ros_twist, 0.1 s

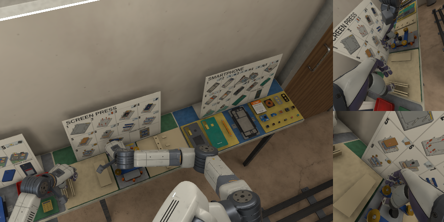R 538 61 62, 0 0 -100, 99 13 0, 38, tips 14 20 124, 24 73 125, 7 73 125, -10 41 63, -22 40 58. L 479 265 119, 0 0 -100, -57 82 0, 26, tips 15 -26 124, 24 -68 125, 7 -67 125, -10 -41 66, -21 -39 59. Base. Camera -12 158 1404, 44 -27 -86, -40 -91 8

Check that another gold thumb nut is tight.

right_twist: {linear: {x: -0.001, y: 0.001, z: 0.050}, angular: {x: 0.00, y: 0.00, z: 0.00}}
right_gripper: {position: 0.038}
right_thumb: {thumb_x: 0.000, thumb_y: 0.000, thumb_z: 0.000}
right_index: {index_x: 0.000, index_y: 0.000, index_z: 0.000}
right_middle: {middle_x: 0.000, middle_y: 0.000, middle_z: 0.000}
right_ring: {ring_x: 0.000, ring_y: 0.000, ring_z: 0.000}
right_little: {little_x: 0.000, little_y: 0.000, little_z: 0.000}
left_twist: {linear: {x: 0.000, y: 0.000, z: 0.000}, angular: {x: 0.00, y: 0.00, z: 0.00}}
left_gripper: {position: 0.026}
left_thumb: {thumb_x: 0.000, thumb_y: 0.000, thumb_z: 0.000}
left_index: {index_x: 0.000, index_y: 0.000, index_z: 0.000}
left_middle: {middle_x: 0.000, middle_y: 0.000, middle_z: 0.000}
left_ring: {ring_x: 0.000, ring_y: 0.000, ring_z: 0.000}
left_little: {little_x: 0.000, little_y: 0.000, little_z: 0.000}
cmd_vel: {linear: {x: 0.000, y: 0.000}, angular: {z: 0.00}}
